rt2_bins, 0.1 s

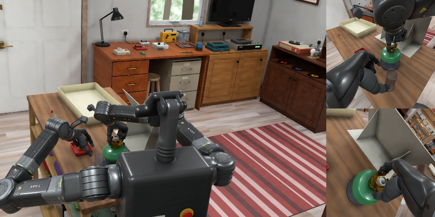R 554 38 153, 0 0 -100, 54 -84 0, 52, tips 15 13 124, 24 81 126, 6 81 125, -10 43 56, -22 42 51. L 439 173 192, -14 -52 -84, -97 26 -1, 39, tips 16 -10 124, 15 -83 125, 6 -43 74, -10 -40 66, -22 -39 60. Base. Camera -918 390 1049, 84 -33 -42, -32 -94 10

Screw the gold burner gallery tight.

0 128 128 128 128 128 131 111 128 127 128 128 129 128 128 128 128 128 128 128 128 128 128 128 128 128 128 128 128 153 128 128 128 128 128 128 128 128 128 128 128 128 128 128 128 128 128 128
